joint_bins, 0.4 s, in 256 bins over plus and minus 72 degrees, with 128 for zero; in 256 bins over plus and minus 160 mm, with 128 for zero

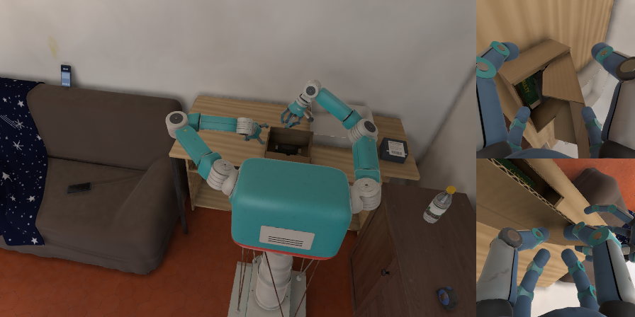R joints 97 26 -50 75 102 -93 -16, 464 38 244, -7 40 -91, 4 91 40, 23, tips 0 -18 123, 21 0 124, 0 18 123, -18 0 123. L joints 85 72 -64 140 -121 74 128, 449 176 175, 69 -22 -69, 65 62 45, 97, tips 0 55 124, 56 0 123, 0 -56 123, -56 0 123. Torso joints 382. Base. Camera -766 91 1155, 72 10 -69, 17 -99 2

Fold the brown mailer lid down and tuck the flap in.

118 136 122 169 111 141 116 49 128 128 128 127 128 128 128 128 128 128 128 128 121 130 128 93 166 94 72 198 128 128 128 128 128 128 128 128 128 128 128 128 128 128 128 128
